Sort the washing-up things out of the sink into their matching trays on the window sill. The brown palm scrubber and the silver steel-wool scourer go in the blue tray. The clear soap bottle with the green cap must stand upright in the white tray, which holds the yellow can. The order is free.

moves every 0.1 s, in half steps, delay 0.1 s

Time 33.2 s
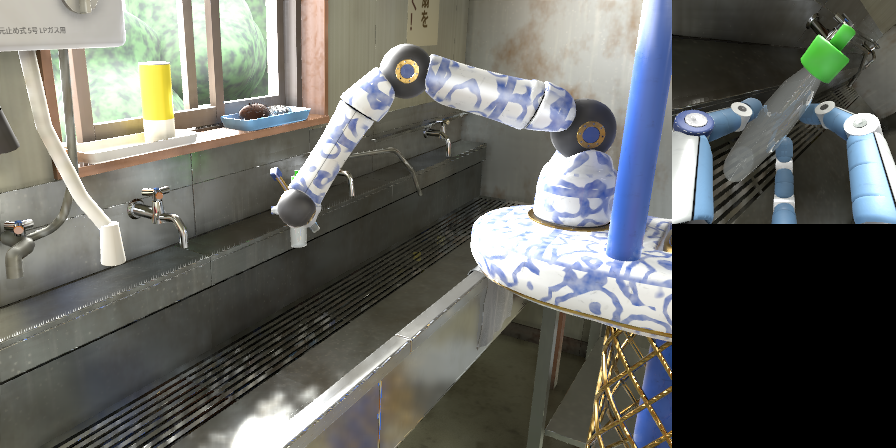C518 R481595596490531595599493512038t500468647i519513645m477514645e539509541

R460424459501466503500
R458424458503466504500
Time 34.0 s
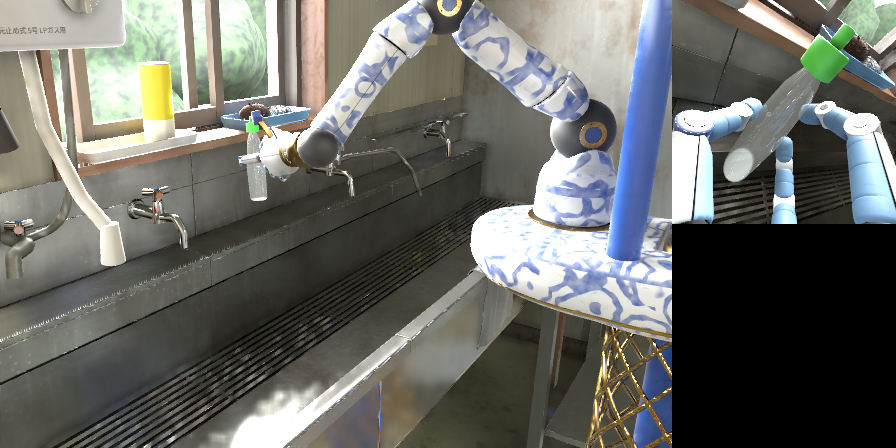C518 R460562577441524577579495561038t500468647i519513645m477514645e553486536

R448422457507464504500
R443424457507464504500
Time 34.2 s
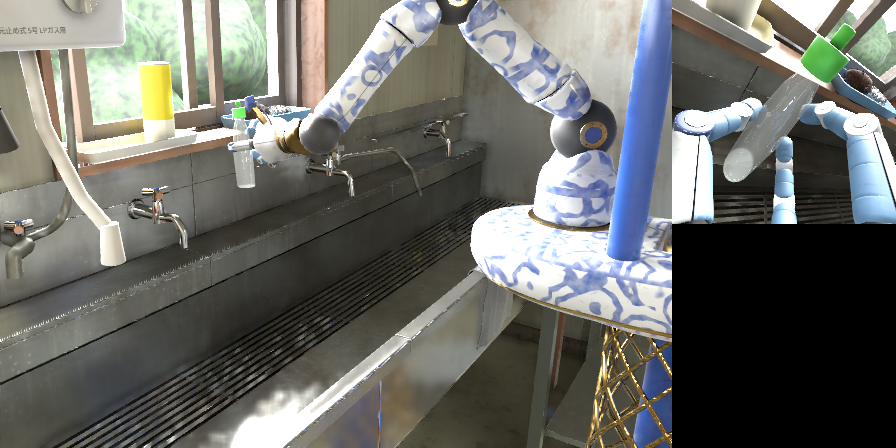C518 R454553572431521569570494571038t500468647i519513645m477514645e556482536

R443424457505464503500
R441428458501464503500t500518493i500489498m505488496
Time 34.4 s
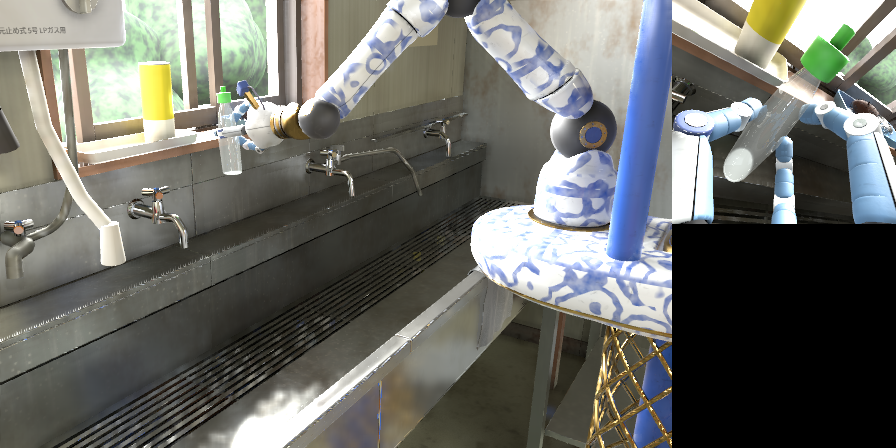C518 R447545567422518560560493580038t500468647i519513645m477514645e559480537

R439430457499464502500
R437434461499462502500
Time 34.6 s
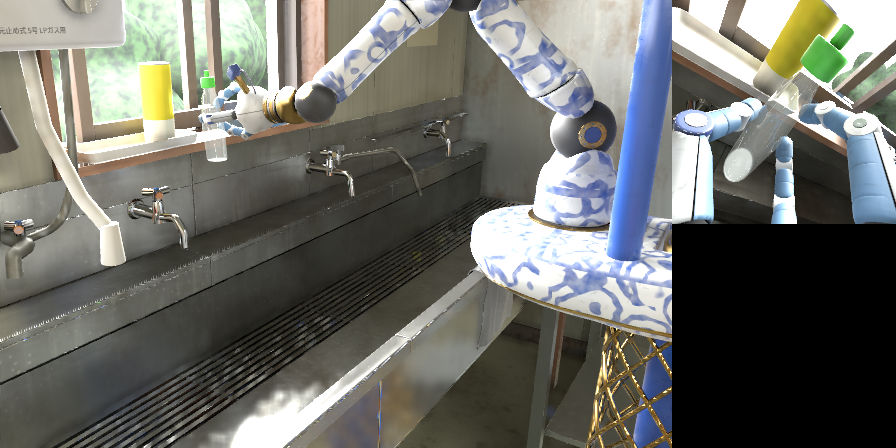C518 R439535561413518546546493589038t500468647i520512645m477514645e561478538

R430440466501462503500
R419448474500464504500
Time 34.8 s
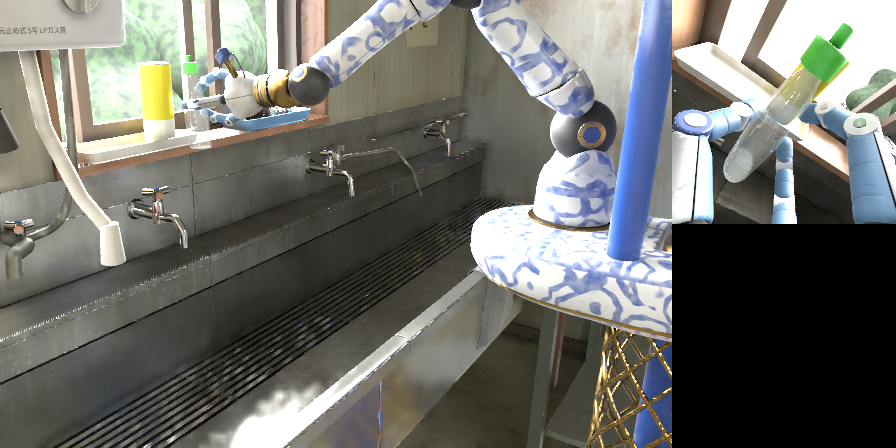C518 R433530557409517537536493593038t500468647i520512645m477513645e561479540

R405466487501468507500
R399482504501474507500
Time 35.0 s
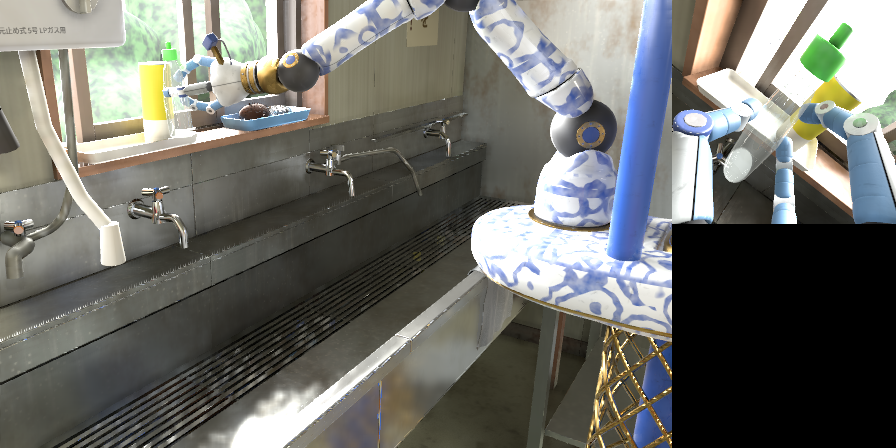C518 R424525555404515525524493597038t500468647i520512645m477513645e556483544

R398498519501480507500
R404510529501486507500
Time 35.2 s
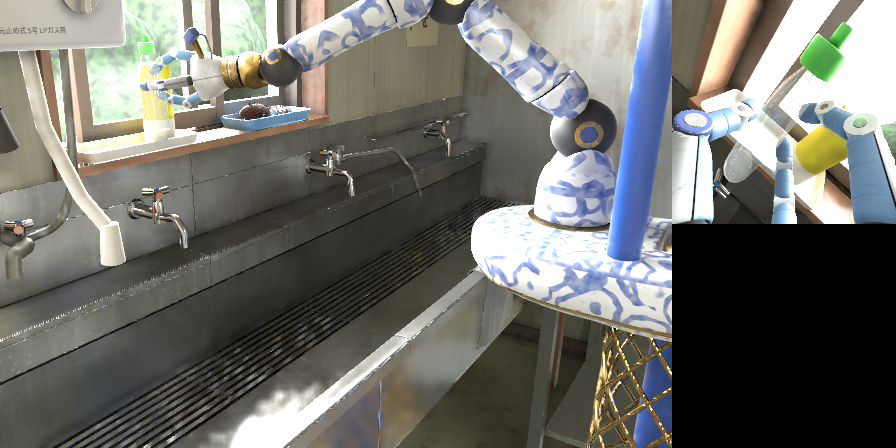C518 R412523555402513517516493599038t500468647i520512645m477513645e549492547

R419514530499490506500
R437514526500494504500
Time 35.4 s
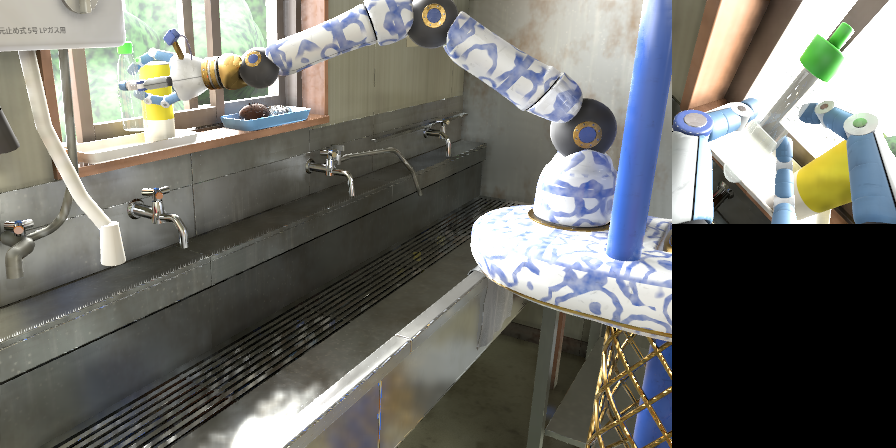C518 R402525559401511512512493599038t500468647i520512645m477513645e543503550

R465508516
hold
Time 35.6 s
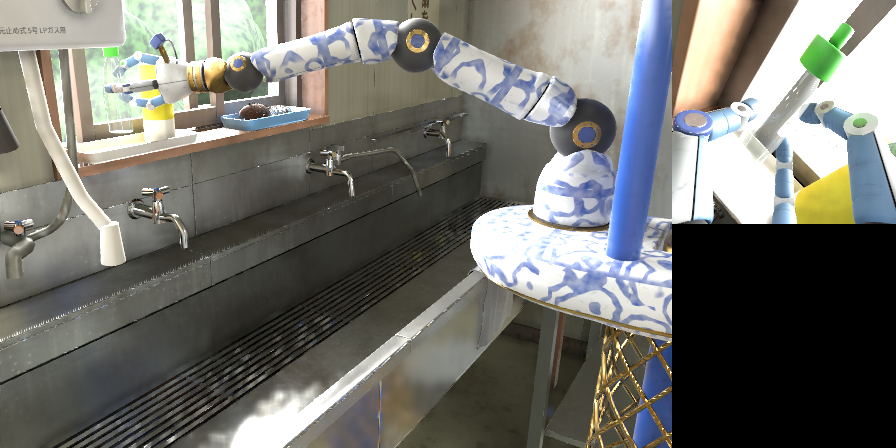C518 R396526561401510511510493599038t500468647i520512645m477513645e539511549

hold
R501498503499500502500
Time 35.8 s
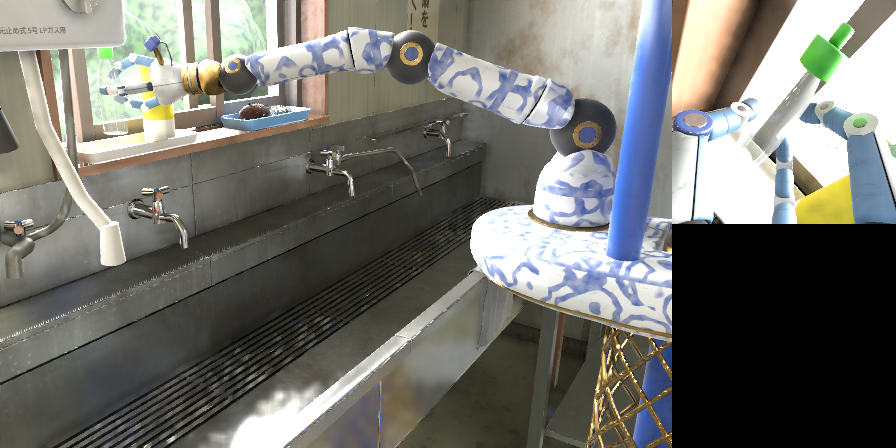C518 R396526561401510511510493599038t500468647i520512645m477513645e539511550

hold
hold
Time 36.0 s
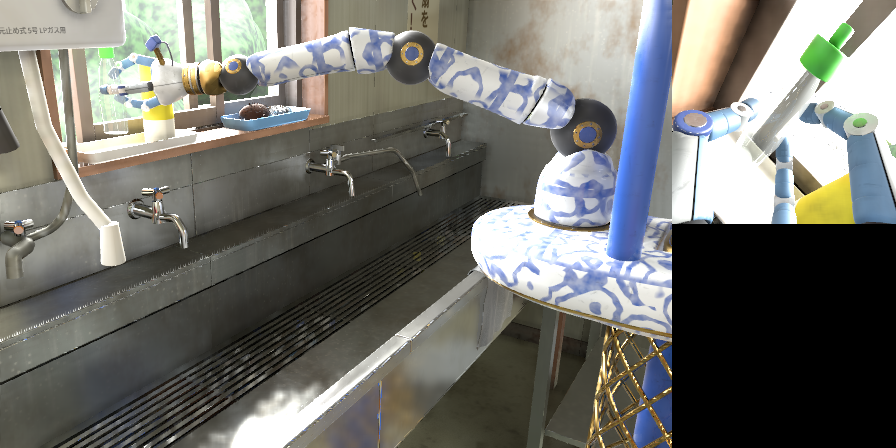C518 R396526562401510511510493599038t500468647i520512645m477513645e539512550

hold
hold
R499512502
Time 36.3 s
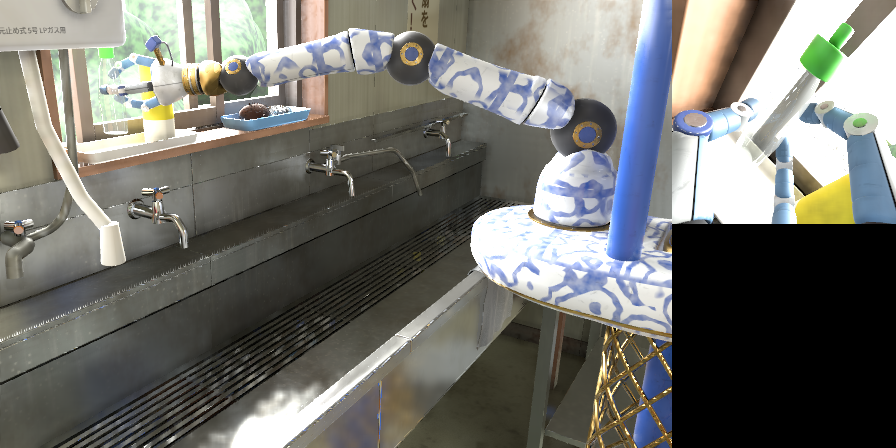C518 R396526562401510511510493599038t500468647i520512645m477513645e539512550

R499526502
R499536502
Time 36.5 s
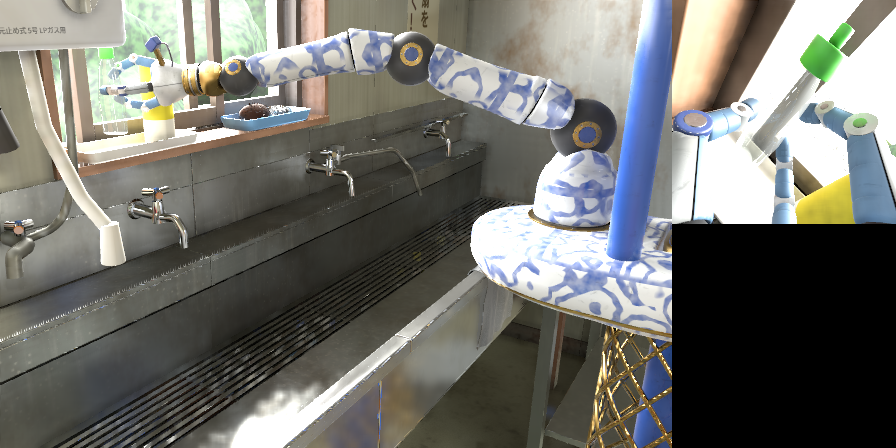C518 R396529562401510511510493599038t500468647i520512645m477513645e539513551

R498540499
R500532500
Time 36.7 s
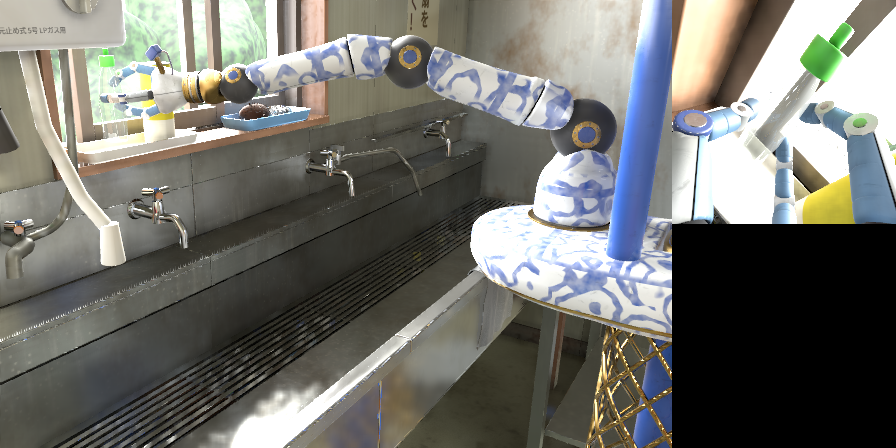C518 R396532562401510511510493599038t500468647i520512645m477513645e538515552

R500522500t500514495i500492498m504491497
R500510500t500505499i500497500m501497500
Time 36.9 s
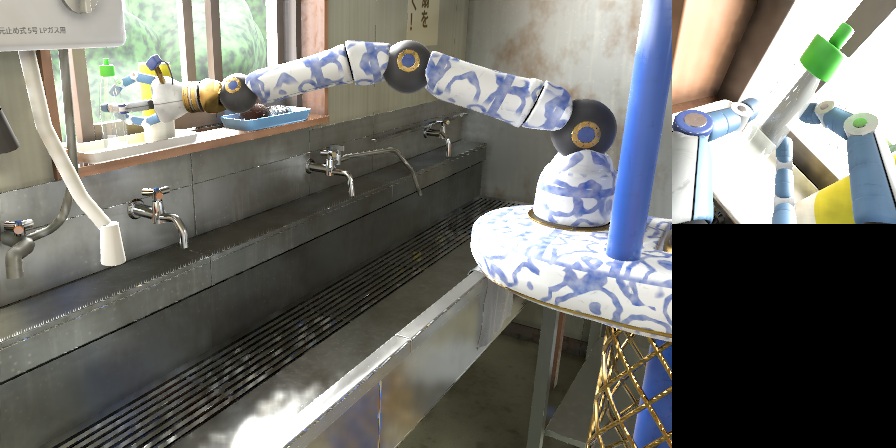C518 R395536562401510511510493599038t500468647i520512645m477513645e538516553

Rt500499500i501500500m499500500
Rt500499500i501501500m498500500
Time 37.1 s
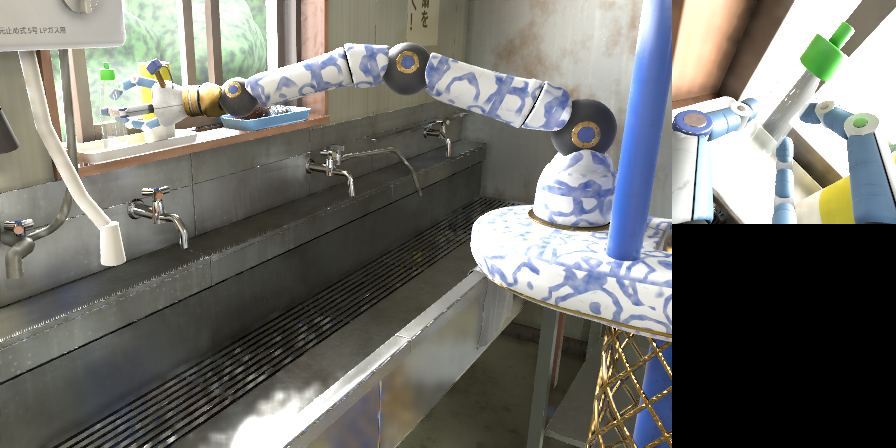C518 R395536562401509511510493599041t500466647i520513646m477515645e538517553

Rt500499500i502501500m498500500
Rt500499500i503501500m497501500
Rt500495499i508503500m493503500
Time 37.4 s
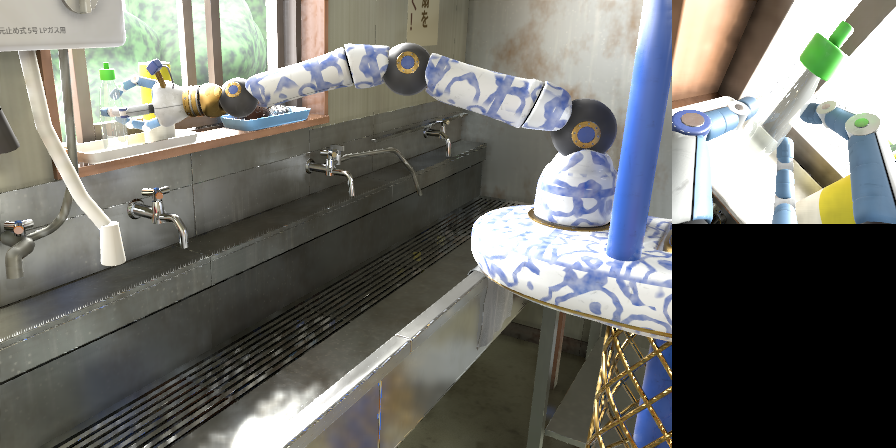C518 R395537562401509511510493599043t500465647i521514646m476515645e538517553

Rt500489499i515507500m486506500
Rt500492500i513506501m488505501
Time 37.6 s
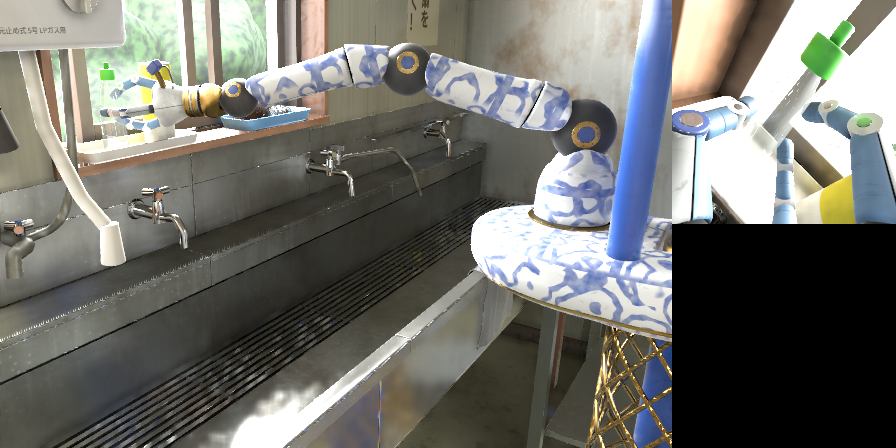C518 R395537562401510511510493599050t500462647i525516646m473517646e538517553

Rt500498500m493503501
Rm498501501
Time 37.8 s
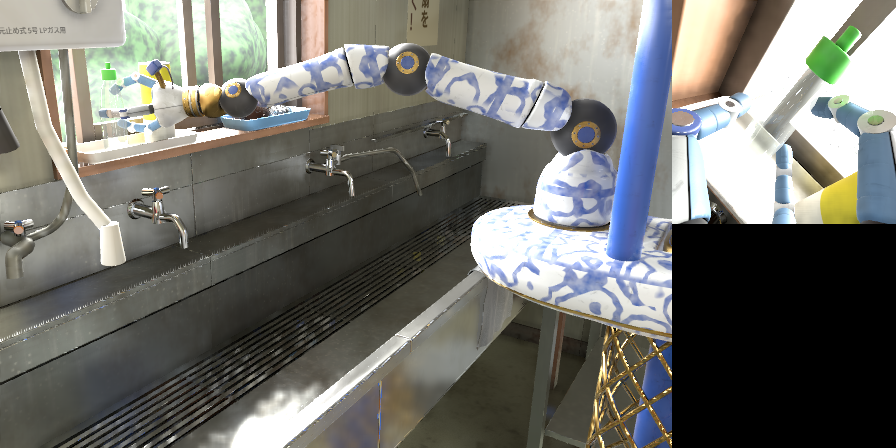C518 R395537562401510511510493599067t500456647i534520646m464520646e538517553

hold
hold
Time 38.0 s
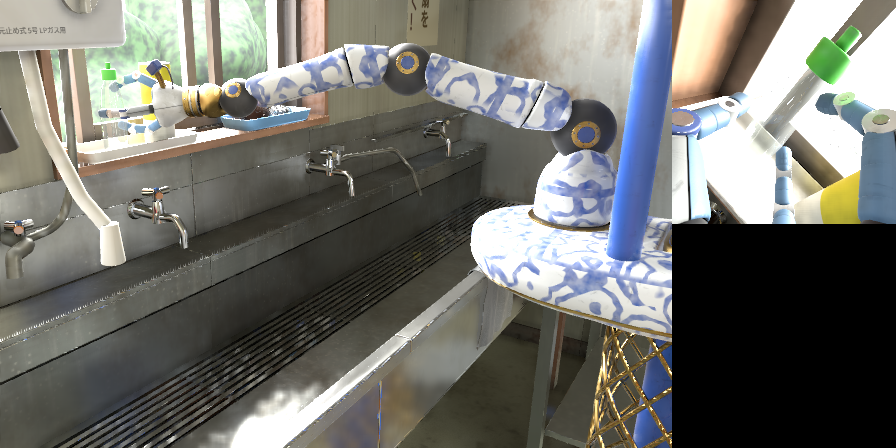C518 R395537562401509511510493599068t500458647i536521647m463521647e538517553

R522494500
R544490498
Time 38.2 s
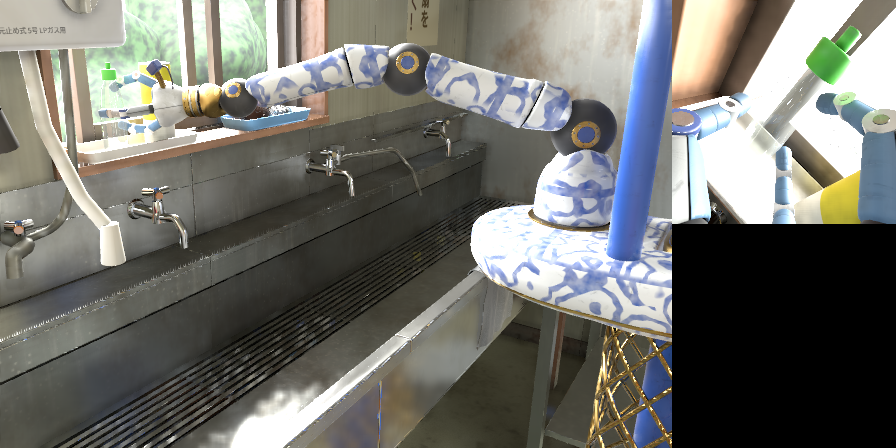C518 R397537562401510511510493599068t500458647i536521647m463521647e539514554

R568482495
R581478488t500497500i503502500m498502500
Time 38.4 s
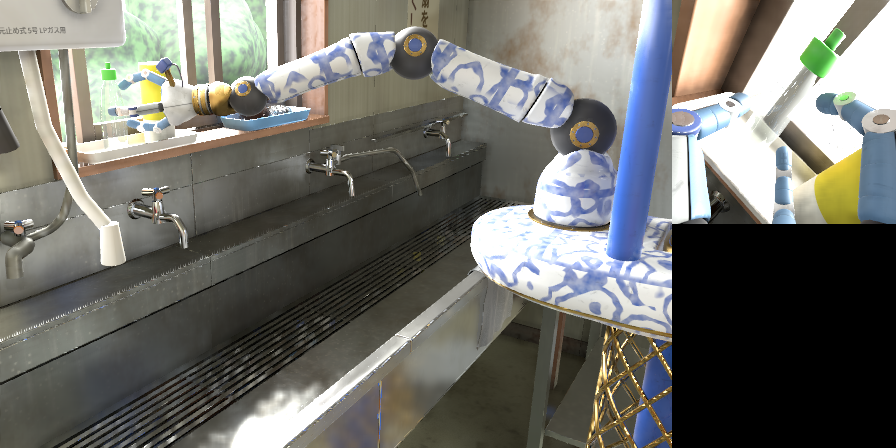C518 R404535561401509511510493599068t500458647i536521647m463521647e544505557

R587474480498500499500t500492500i508504500m493504500
R589472472t500487500i512507500m488507500
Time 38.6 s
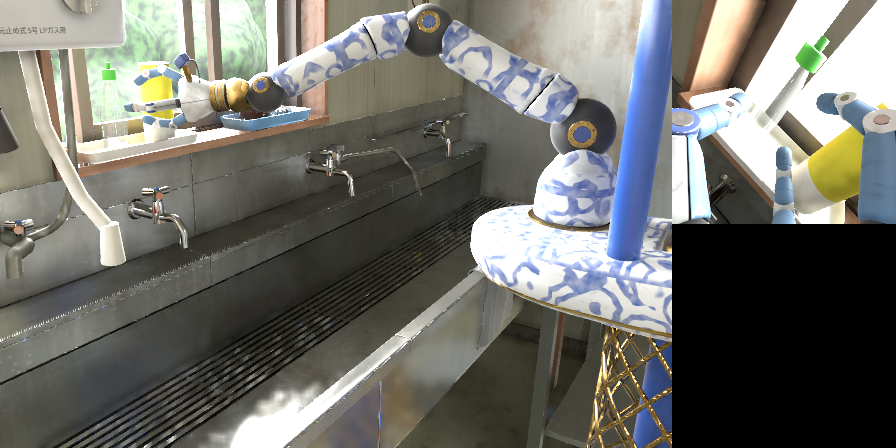C518 R413532558401509510510494599074t500455647i539522647m461522647e550495559

R585470463t500484500i515508500m485509500
R577470459t500487500i512507500m488507500e554430474
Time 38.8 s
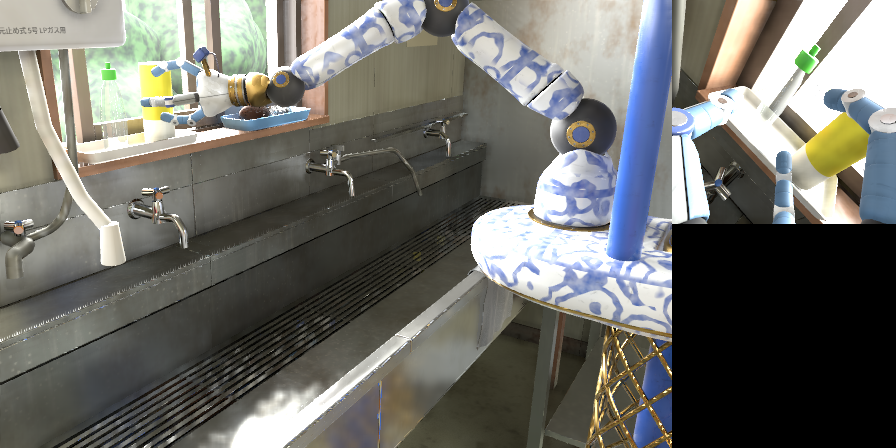C518 R423529554401509510510494599094t500445647i547527647m453527647e557486558

R561474464
R546482472
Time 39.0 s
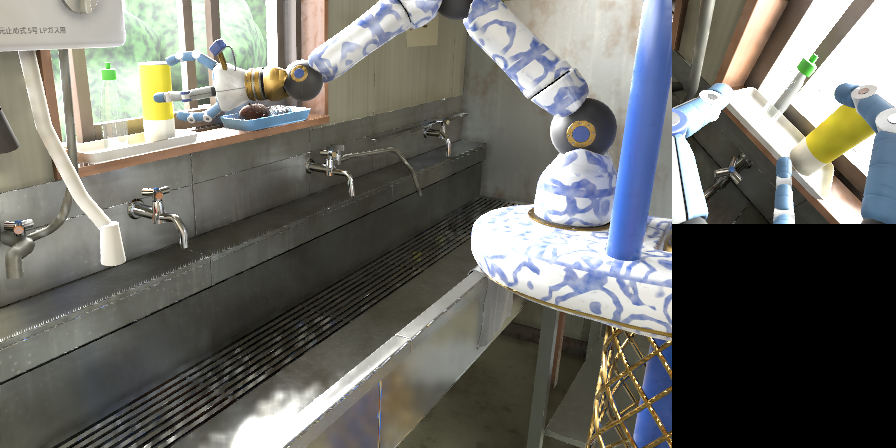C518 R430526550401509510510494599107t500438647i554531647m447531647e562480555

R523492485
R507496495
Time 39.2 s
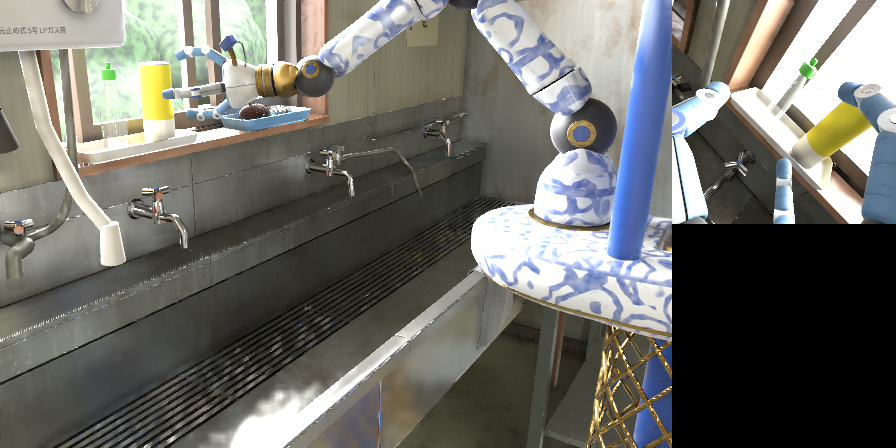C518 R433525548401509510510494599109t500437647i554531647m446531647e564478554

hold
hold
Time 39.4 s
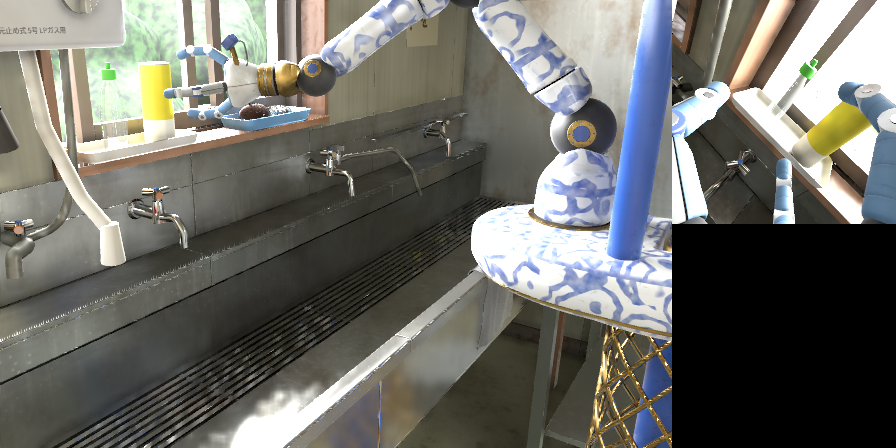C518 R433525547401510510510494599109t500437647i554531647m446531647e564477554

hold
hold
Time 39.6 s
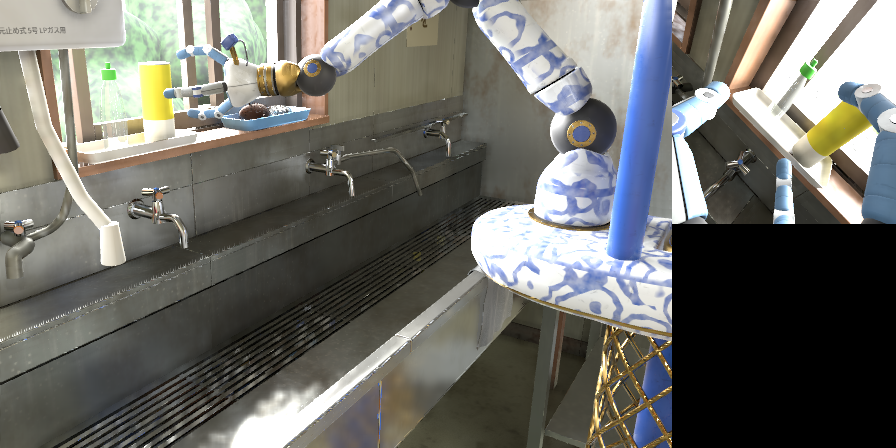C518 R433525547401510510510494599109t500437647i554531647m446531647e564477554

hold
hold
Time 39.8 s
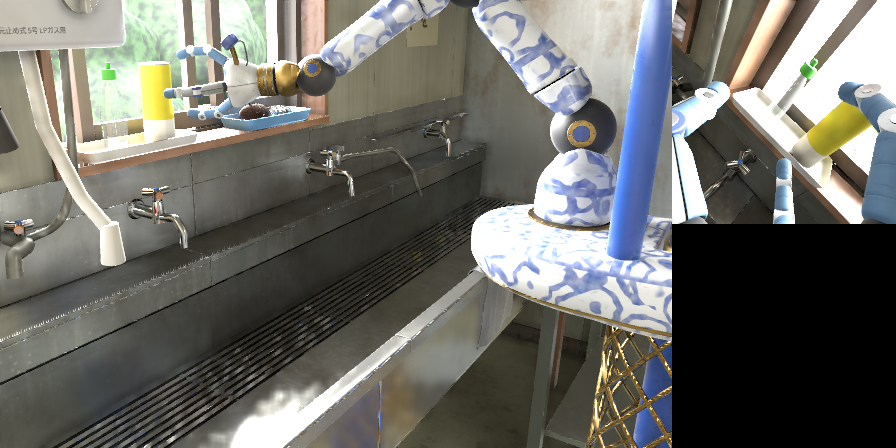C518 R433525547401510510510494599109t500437647i554531647m446531647e564477554

hold
hold
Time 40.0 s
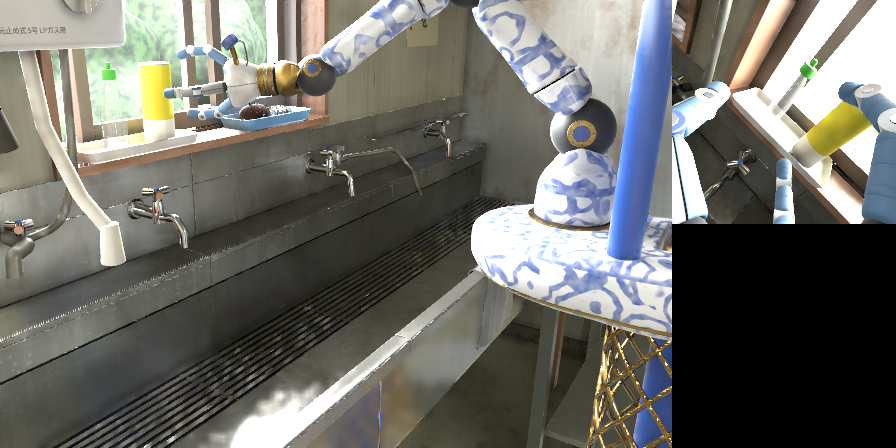C518 R433525547401510510510494599109t500437647i554531647m446531647e564477554

done
